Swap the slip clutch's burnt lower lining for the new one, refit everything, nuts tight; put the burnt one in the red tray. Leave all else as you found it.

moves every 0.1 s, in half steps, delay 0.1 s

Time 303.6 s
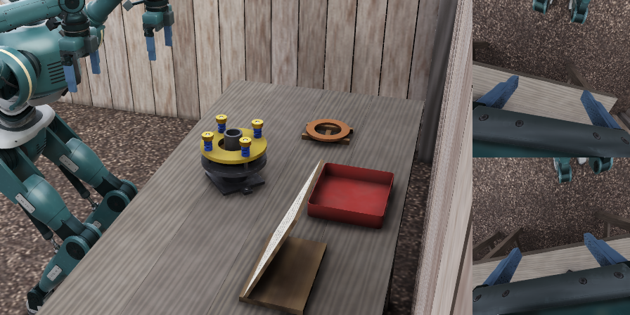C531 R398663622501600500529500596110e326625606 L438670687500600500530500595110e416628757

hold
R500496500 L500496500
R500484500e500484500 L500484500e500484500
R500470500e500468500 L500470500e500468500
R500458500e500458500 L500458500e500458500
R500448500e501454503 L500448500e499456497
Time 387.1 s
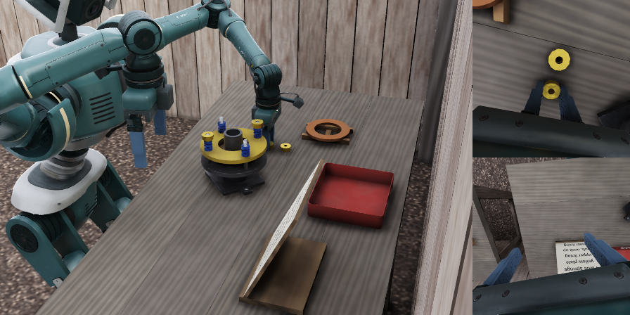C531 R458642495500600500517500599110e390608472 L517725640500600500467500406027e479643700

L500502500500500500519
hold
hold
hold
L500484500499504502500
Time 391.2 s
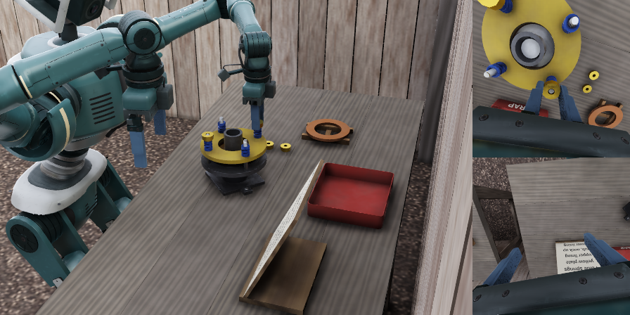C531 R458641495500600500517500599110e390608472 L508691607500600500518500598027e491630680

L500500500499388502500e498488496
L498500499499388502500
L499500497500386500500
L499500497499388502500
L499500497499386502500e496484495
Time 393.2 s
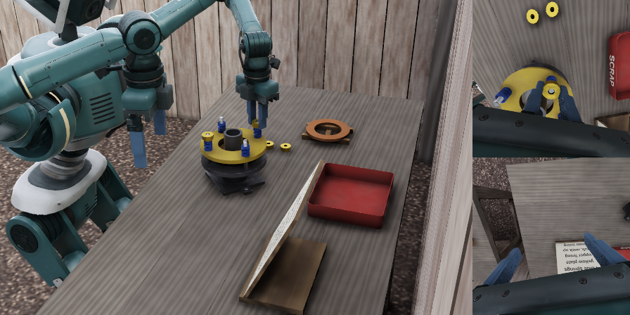C531 R458642495500600500517500599110e390608472 L508690607499600500575500433027e487616676

L503498499500412500500
L501498498500456500500
hold
hold
hold
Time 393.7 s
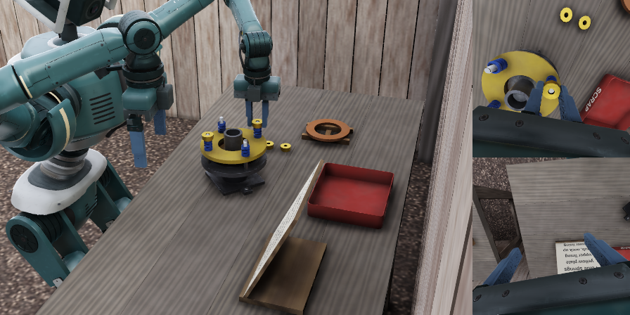C531 R458641495500600500517500599110e390608472 L508690607499600500598501478027e487614676

L500498500500500500514
hold
L500500500500502500500
hold
L500502500500526500500
L500500500500570500500
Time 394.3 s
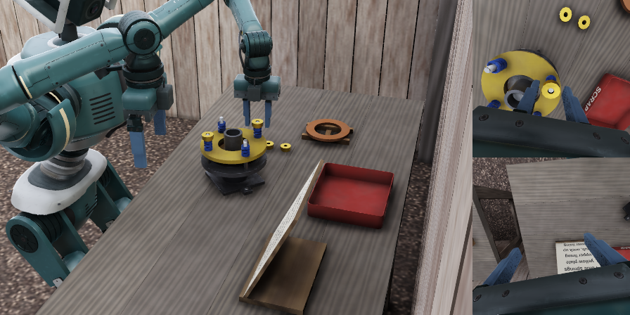C531 R458642495500600500517500599110e390608472 L508690607500600500598500478041e487614676

L500500500500602500500
L502500501500612500500e504516508
L500500500500614500500
L500500500500616500500
L499502502500614500500e504512505
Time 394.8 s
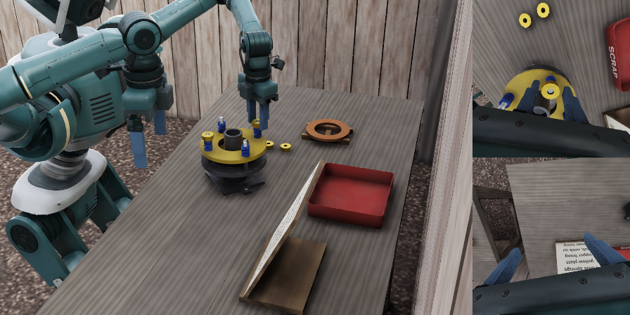C531 R458642495500600500517500599110e390609472 L508690607499600500547500412041e488618677

L500500500498614499500
L500500500498614499500
L500500500500614500500
L500500500500616500500
L500500500500614500500e503510502
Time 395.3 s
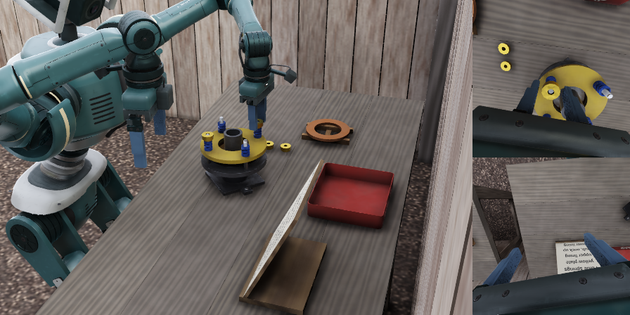C531 R458642495500600500517500599110e390608472 L508690607499600500437499422041e490624679

L500500500500614500500
L500500500500616500500
L500500500500614500500e502512504
L500500500498614499500
L500500500498614499500
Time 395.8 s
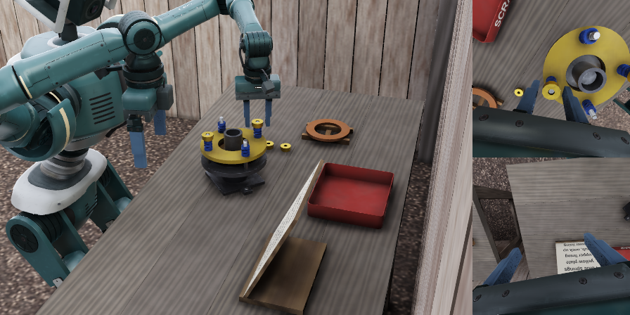C531 R458642495500600500517500599110e390608472 L508690607499600500400499505041e490626679

L500500500500614500500e503508499
L500500500500614500500
L500500500500614500500
L500502500500616500500e502508501
L500500500500614500500
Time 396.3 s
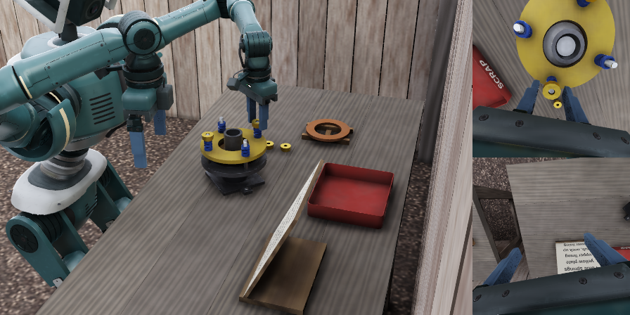C531 R458642495500600500517500599110e390608472 L508690607499600500456500590041e491630680

L500500500500614500500
L500500500500614500500
L500500500500614500500e502506501
L500500500500614500500
L500500500500590500482
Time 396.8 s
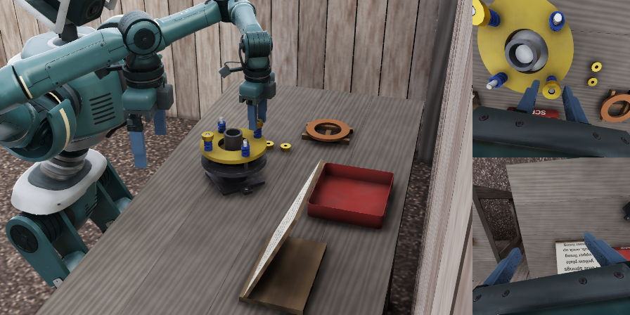C531 R458641495500600500517500599110e390608472 L508690607499600500556501583041e492632680

L500500500500544500500
hold
hold
L500500500
hold
L500500500500476500493
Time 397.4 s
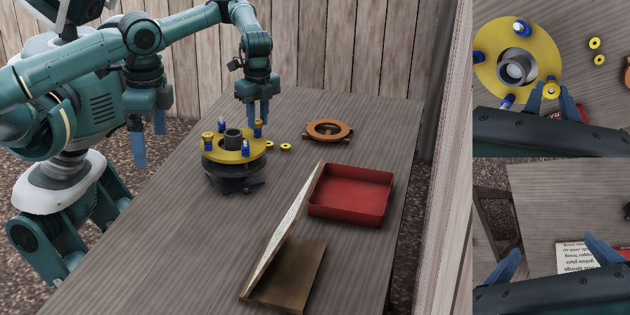C531 R458642495500600500517500599110e390608472 L508690607499600500584501554027e492633680

L500500500500430500504e497490501
L500500500500398500500
L500500500500388500500
L500500500500386500500e497488501
L500500500500386500500
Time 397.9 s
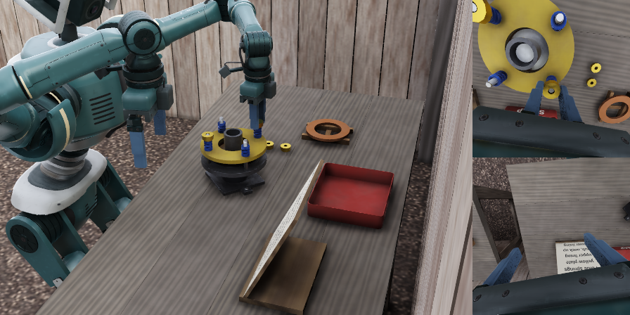C531 R458642495500600500517500599110e390609472 L508690607499600500535501594027e491632680

L498500499500384500500
L498500499500384500500e498488496
L498500499500386500500
L499500497500386500500
L499500497500386500500e498486496
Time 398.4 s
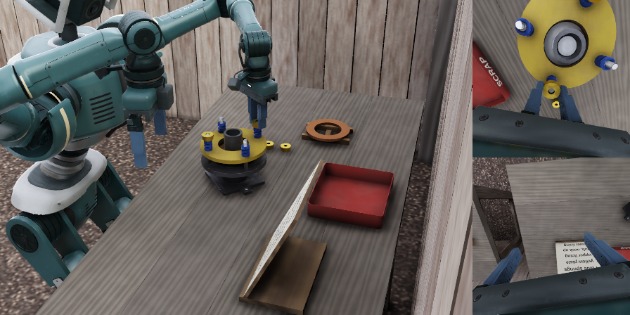C531 R458642495500600500517500599110e390608472 L508690607500600500435500576027e491629680

L499500497500386500500
L499500497500386500500
L499500497500386500500e497486498
L501500498499386502500
L501500498499386502500
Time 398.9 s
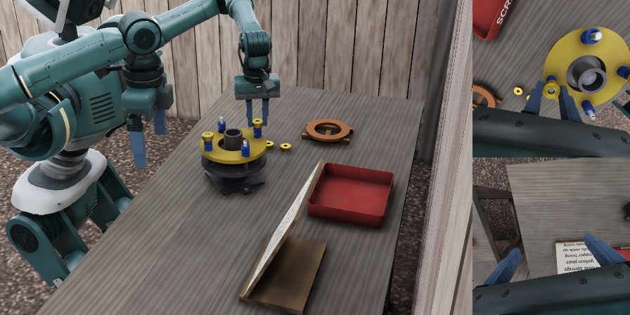C531 R458641495500600500517500599110e390608472 L508690607500600500402500481027e490625680

L502500497500386500500e496484495
L502500497500386500500
L502500497499386502500
L501500498500386500500e496482495
L501500498500384500500
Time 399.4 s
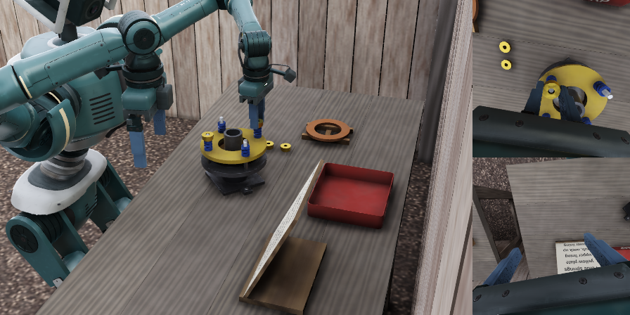C531 R458641495500600500517500599110e390608472 L508690607500600500468500405027e489622679

L503500499500386500500
L503500499500386500500e494482494
L503500499500386500500
L503500499500386500500
L503500499500386500500e493478493
